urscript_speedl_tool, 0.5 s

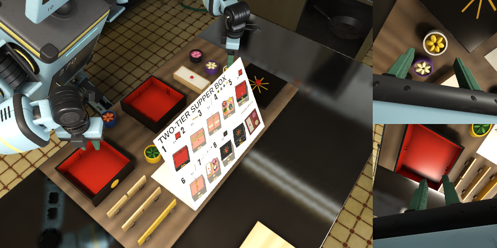R -275 777 484, -1 99 11, 100 0 1, 28. L 175 888 965, 0 100 1, -16 1 -99, 74. Base. Camera 1000, 0 81 58, 100 0 0

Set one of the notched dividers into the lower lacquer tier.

speedl(in_tool([-0.086, 0.087, 0.078, -0.10, 0.07, 0.72]), a=5) # right
rq_move(191) # right
speedl(in_tool([0.010, -0.006, 0.008, 0.00, 0.00, -0.02]), a=5) # left
rq_move(83) # left
set_base([0.000, 0.000, 0.000])
